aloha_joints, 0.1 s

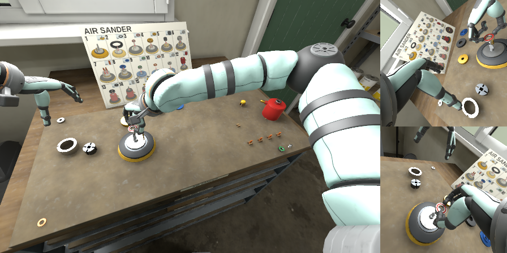R joints 106 54 -90 109 81 -51 85, 537 -9 106, -9 23 -97, 91 42 1, 12, tips 14 21 91, 14 55 92, 5 37 55. L joints 102 68 -78 98 109 -60 31, 599 150 165, 0 0 -100, -77 64 0, 81, tips 13 10 103, 18 -89 104, 3 -90 105. Torso joints 165. Base. Head -21 36. Camera 195 -31 477, 60 -29 -74, -35 -93 8
[1.773, 1.193, -1.366, 1.702, 1.904, -1.055, 0.535, 1.00, 0.013, 0.010, 0.103, 0.018, -0.089, 0.104, 0.003, -0.090, 0.105, 1.848, 0.945, -1.564, 1.904, 1.407, -0.895, 1.483, 0.15, 0.014, 0.021, 0.091, 0.014, 0.055, 0.092, 0.005, 0.037, 0.055, 0.165, 0.000, 0.000, 0.000, -0.369, 0.621]

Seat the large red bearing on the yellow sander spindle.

[1.773, 1.194, -1.365, 1.703, 1.904, -1.055, 0.535, 1.00, 0.013, 0.010, 0.103, 0.018, -0.089, 0.104, 0.003, -0.090, 0.105, 1.836, 0.942, -1.563, 1.903, 1.394, -0.888, 1.486, 0.11, 0.014, 0.023, 0.089, 0.015, 0.051, 0.090, 0.005, 0.037, 0.055, 0.165, 0.000, 0.000, 0.000, -0.368, 0.621]
